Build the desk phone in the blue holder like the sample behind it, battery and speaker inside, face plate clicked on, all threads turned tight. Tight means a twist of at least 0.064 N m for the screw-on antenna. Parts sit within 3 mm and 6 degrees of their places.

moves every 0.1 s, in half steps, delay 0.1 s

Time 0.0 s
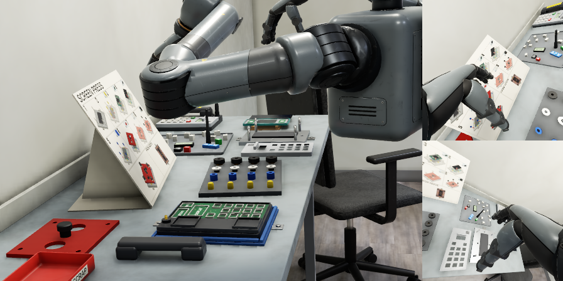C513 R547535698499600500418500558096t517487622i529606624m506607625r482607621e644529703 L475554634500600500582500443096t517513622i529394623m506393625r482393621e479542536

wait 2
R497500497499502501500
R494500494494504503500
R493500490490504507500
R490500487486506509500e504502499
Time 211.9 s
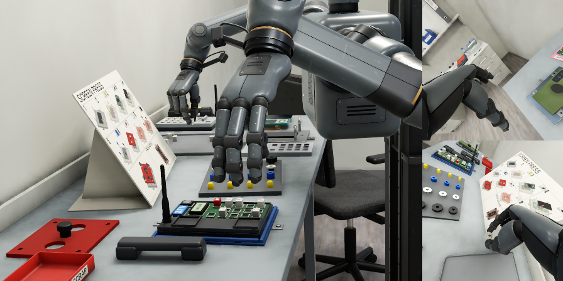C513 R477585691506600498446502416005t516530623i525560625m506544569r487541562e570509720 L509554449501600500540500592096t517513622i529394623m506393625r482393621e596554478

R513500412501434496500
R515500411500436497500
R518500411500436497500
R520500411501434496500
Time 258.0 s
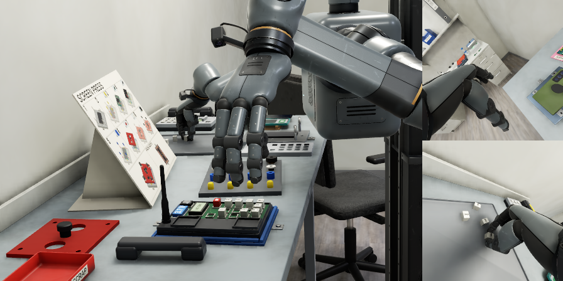C513 R471609745497600503442496582004t516531624i525559625m506543570r487541562e575536725 L509554449501600500540500592096t517513622i529394623m506393625r482393621e596554478

Rt500496500i500506500m500500502r500500502
Rm500500503r500500503
Rm500500504r500500503
Rr500500503
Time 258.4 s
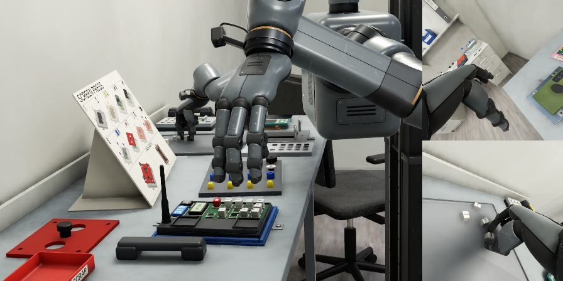C513 R471609745497600503443496582010t516527624i525565625m506543572r487540564e575536725 L509554449501600500540500592096t517513622i529394623m506393625r482393621e596554478

hold
Rm500500501
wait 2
R500484500
R500468500
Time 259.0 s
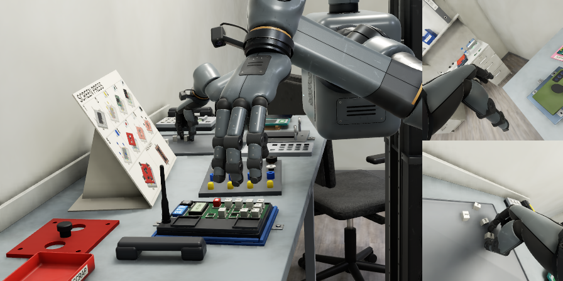C513 R471609745497600503443496582011t516527624i525565625m506543575r487540567e575536725 L509554449501600500540500592096t517513622i529394623m506393625r482393621e596554478

R501452499500498500500
R501444499500492500500
R499456499499474499500
R499472499499456499500
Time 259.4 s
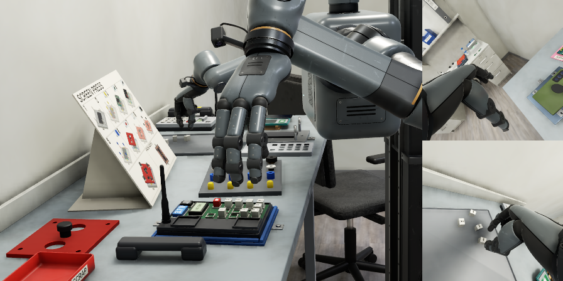C513 R472598745497600503439495579011t516527624i525565625m506543575r487540567e578536725 L509554449501600500540500592096t517513622i529394623m506393625r482393621e596554478

R497484500500444500500
R497490500500438500500e524492496
R497492497500434500500
R497494497500434500500e503500500
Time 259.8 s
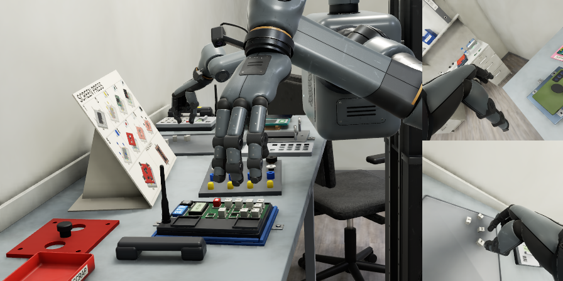C513 R471595745496600502412496547011t516527624i525565625m506543575r487540567e584537724 L509554449501600500540500592096t517513622i529394623m506393625r482393621e596555478

R496496499499434499500e497514500
R497498500499434499500
R497498500500434500500
R497496497499432501500
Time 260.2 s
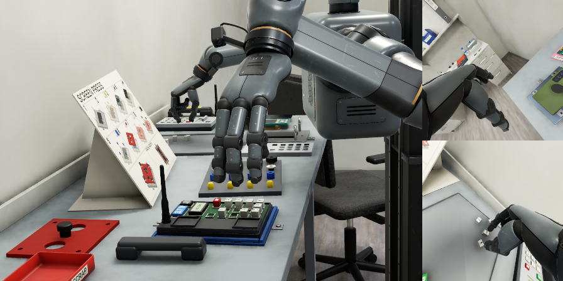C513 R470594745496600500400496500011t516527624i525565625m506543575r487540567e583538724 L509554449501600500540500592096t517513622i529394623m506393625r482393621e596554478

R496498496499432499500
R496498496500434500500
R497498497500438500500
R499500499499442499500
